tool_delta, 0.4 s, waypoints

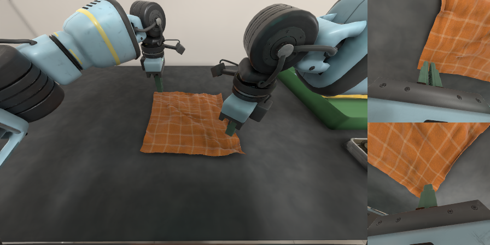R 126 260 201, 0 100 0, 66 0 75, 0. L -92 271 417, 1 100 0, 0 0 -100, 5. Base. Head 0 49. Camera 310, 0 75 66, 100 0 0

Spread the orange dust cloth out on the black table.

R540553491500503472501 L499499488502502500504 B500500500 E500499
